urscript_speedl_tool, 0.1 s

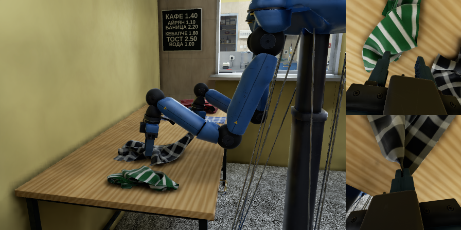R 96 447 1396, -19 98 0, -54 -10 83, 3. L -110 423 1088, -17 99 3, -14 -5 99, 50. Base. Camera 1359, 0 25 97, 100 2 0

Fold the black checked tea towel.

speedl(in_tool([0.000, 0.000, 0.000, 0.00, 0.00, 0.00]), a=5) # right
rq_move(255) # right
speedl(in_tool([-0.027, 0.180, 0.043, -0.02, -0.14, 0.51]), a=5) # left
rq_move(120) # left
set_base([0.000, 0.000, 0.00])
